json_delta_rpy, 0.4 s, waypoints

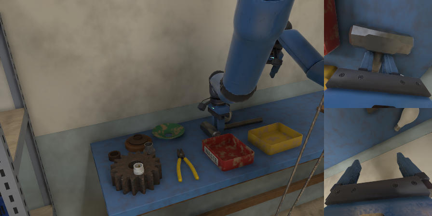R 615 -216 210, 42 0 -91, 24 96 11, 94. L 567 25 14, -1 0 -100, 100 0 -1, 26. Base. Camera -358 586 595, 87 -30 -40, -35 -93 -7

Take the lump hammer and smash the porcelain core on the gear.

{"right": {"position": {"x": 0.1, "y": 0.0, "z": -0.1}}, "left": {"position": {"x": -0.5, "y": 11.5, "z": 46.6}, "rotation": {"roll": -2.6, "pitch": -3.8, "yaw": 7.0}, "grip": 0.00}, "base": {"forward": 0.2, "left": -0.4, "turn_left": 0.0}}
